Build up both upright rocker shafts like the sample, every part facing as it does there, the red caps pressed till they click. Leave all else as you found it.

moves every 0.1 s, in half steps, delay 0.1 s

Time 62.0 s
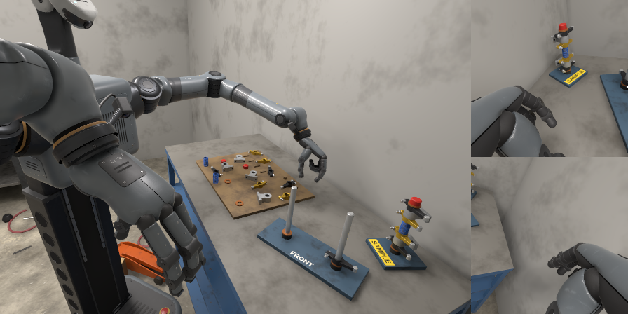C527 R476564312501600500590499456096t517487622i529606623m506607625r482607621e372542300 L570616450478592468408492539022t517480623i526428624m506456575r487460566e481552518

L494544610504564496500
L494540602504560494500
L493534580504548496500
L495522550502532498500
L496510522502518498500
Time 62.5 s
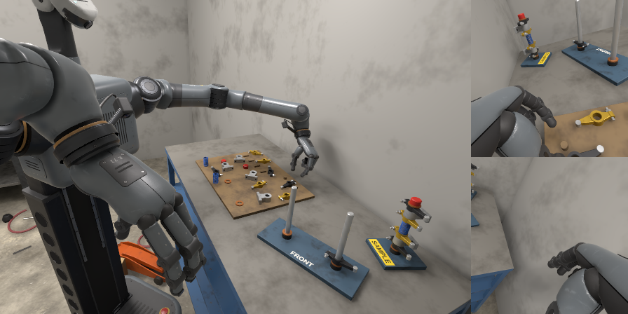C527 R476564312500600499590499456096t517487622i529606623m506607625r482607621e372542300 L569627478469594485441493580022t517480623i526428624m506456575r487460566e485563512

hold
hold
hold
L490516492
L478534486
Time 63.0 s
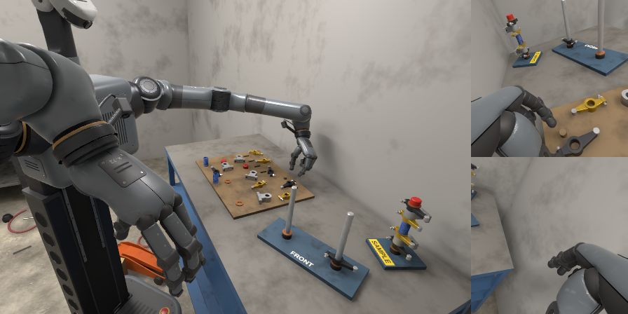C527 R476564312500600500590499456096t517487622i529606623m506607625r482607621e372542300 L568628481469594488447493585022t517480623i526428624m506456575r487460566e486564509

L472542485
L478540488
L488536494
L496530496
L500518498500502500500
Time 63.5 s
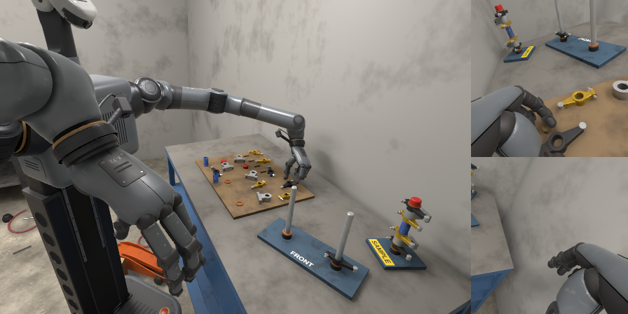C527 R476564312501600500590499456096t517487622i529606623m506607625r482607621e372542300 L563638478469594488447493585022t517480623i526428624m506456575r487460566e483568513

hold
L500498500500500500500
Li500499501
Lt500498500i500501501
Lt500495500i500504500
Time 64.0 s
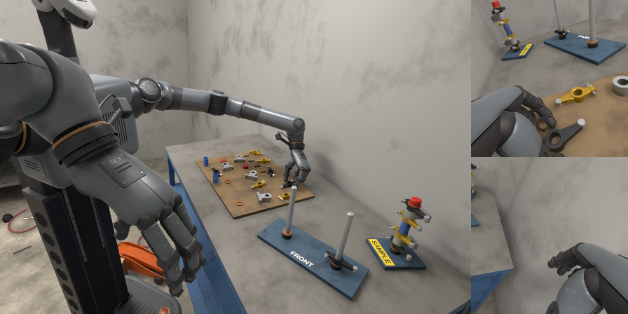C527 R476564312500600500590499456096t517487622i529606623m506607625r482607621e372542300 L563640477469594488448493585022t517480623i526427625m506456575r487460566e483569512

L500500500i500506500
Lt500496500i500506500
Lt500497500i500505500
Lt500497500i500506500
Lt500497500i500506500
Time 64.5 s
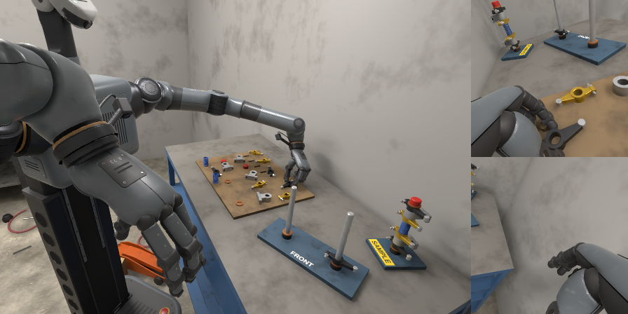C527 R476564312500600500590499456096t517487622i529606623m506607625r482607621e372542300 L563640477469594488448493585014t517475623i525434625m506456575r487460566e483569512

Lt500499500i500503499
Lt500492498i499508497m500500498r500500499
Lt501486496i499513495m500500497r500500497
L500498500t502484496i499515495m500500497
L500486500t503484496i499516495m500500497r500500497
